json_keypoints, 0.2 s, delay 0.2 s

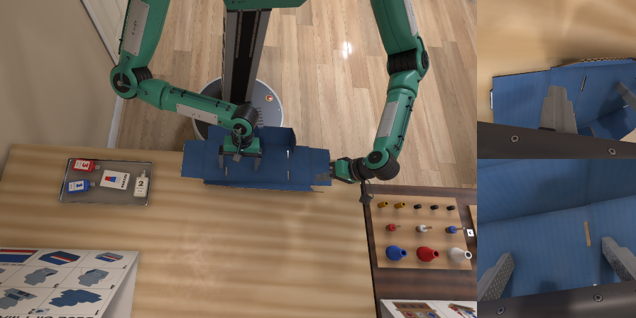R 530 -111 877, 34 -6 -94, -16 -99 0, 109. L 612 152 905, -10 -57 -82, -15 -80 58, 0. Base. Camera 821 -217 1791, -32 11 -94, 13 99 7
{"right": {"points": [489.1, -104.3, 989.9, 540.5, -47.3, 877.3, 519.4, -174.7, 877.2]}, "left": {"points": [624.1, 220.3, 1003.4, 610.2, 144.1, 911.2, 613.1, 160.2, 899.7]}, "base": [0.0, 0.0, 0.000]}

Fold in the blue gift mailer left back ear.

{"right": {"points": [490.4, -105.5, 979.3, 540.4, -48.2, 866.1, 520.5, -176.2, 866.6]}, "left": {"points": [710.1, 219.0, 973.4, 676.8, 132.5, 896.5, 679.3, 146.4, 882.3]}, "base": [0.0, 0.0, 0.001]}
